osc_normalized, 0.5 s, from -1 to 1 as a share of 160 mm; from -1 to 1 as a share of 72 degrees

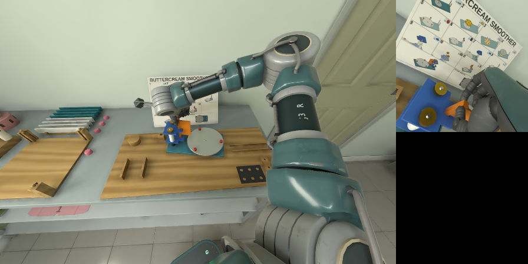R 567 -184 160, 5 -9 -99, 80 -59 9, 1, tips 18 34 107, 19 56 108, 6 45 63, -10 43 56, -22 42 51. Base. Head -29 46. Camera 124 -42 564, 61 -33 -72, -48 -88 0

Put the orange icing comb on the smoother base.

[0.002, -0.002, -0.079, 0.000, 0.000, 0.000, 0.99, 0.000, 0.000, 0.000, 0.000, 0.000, 0.000, 0.000, 0.000, 0.000, 0.000, 0.000, 0.000, 0.000, 0.000, 0.000, 0.000, 0.000, 0.000, 0.000, 0.000]
